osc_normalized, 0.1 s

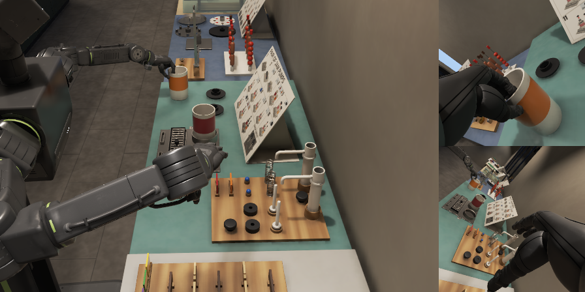R 475 -303 411, 11 32 -94, 30 89 34, 81, tips 13 -10 103, 18 89 104, 3 90 105, -11 90 102, -24 88 86. L 380 742 117, 27 16 -95, -82 -47 -31, 8, tips 13 -29 105, 20 -49 106, 6 -50 106, -9 -34 56, -18 -32 50. Base. Camera 458 -961 957, 6 81 -58, 100 -8 -1

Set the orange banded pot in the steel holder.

[0.000, 0.000, 0.000, 0.000, 0.000, 0.000, -1.00, 0.000, 0.000, 0.000, 0.000, 0.000, 0.000, 0.000, 0.000, 0.000, 0.000, 0.000, 0.000, 0.000, 0.000, 0.000, 0.000, 0.000, 0.000, 0.000, 0.000, 0.000, 1.00, 0.000, -0.011, 0.000, 0.000, 0.013, 0.000, 0.000, 0.013, 0.001, 0.000, 0.000, 0.000, 0.000, 0.000, 0.000, 0.000, 0.000, 0.000]
